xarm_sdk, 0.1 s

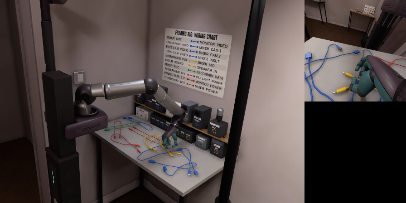R 481 -281 41, -9 -37 -92, -97 24 0, 10, tips 18 29 107, 18 65 108, 6 44 74, -10 40 66, -22 39 60. Base. Camera -594 -1186 858, 66 67 -34, 72 -69 5
arm.set_servo_cartesian([480.7, -281.3, 40.8, 180.0, -22.7, -104.0])
arm.set_gripper_position(89)
arm.move_thumb(17.6, 29.3, 106.6)
arm.move_index(17.6, 64.9, 108.1)
arm.move_middle(6.1, 43.7, 73.9)
arm.move_ring(-10.2, 40.3, 66.0)
arm.move_little(-21.7, 38.9, 59.7)
base.move(0.0, 0.0, 0.0)

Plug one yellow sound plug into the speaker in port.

arm.set_servo_cartesian([468.3, -316.6, 21.6, 180.0, -18.5, -104.6])
arm.set_gripper_position(87)
arm.move_thumb(17.5, 29.4, 106.6)
arm.move_index(17.4, 64.6, 107.5)
arm.move_middle(6.5, 43.2, 73.9)
arm.move_ring(-10.2, 40.4, 66.2)
arm.move_little(-21.4, 38.9, 59.7)
